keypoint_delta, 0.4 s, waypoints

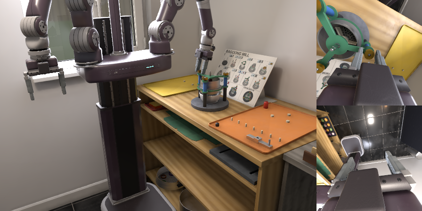R -400 272 871, 0 100 0, -88 0 -47, 94. L 232 380 1521, -20 98 0, -60 -12 79, 38. Base. Camera 572, -2 36 93, 100 5 0

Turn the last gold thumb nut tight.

R500500499 L501500501491499490508502506 B499500500
